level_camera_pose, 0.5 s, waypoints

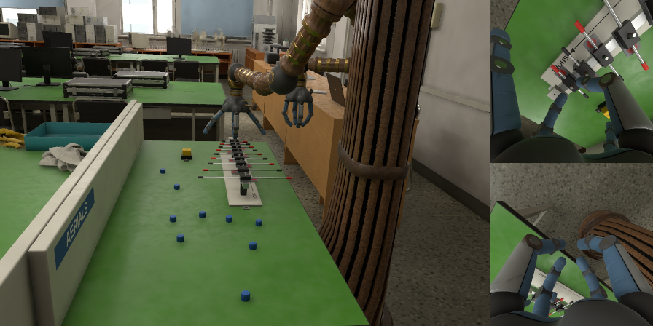R 274 460 2046, 0 100 0, 10 0 -99, 39, tips 0 -29 179, 29 0 179, 0 29 179, -29 0 179. L -26 497 1924, 0 100 0, 10 0 -99, 33, tips 0 27 179, 135 0 167, 0 -26 179, -135 0 166. Base. Camera 624, 1 31 95, 100 -4 0
R569615761500600500510500401039t500500500i500500500m500500500r500500500 L494624731500600500510500401033t500500500i500500500m500500500r500500500 B500500500

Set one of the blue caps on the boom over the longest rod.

R568615761500600500510500401039 L493621731500600500510500401035i512500490r490500493
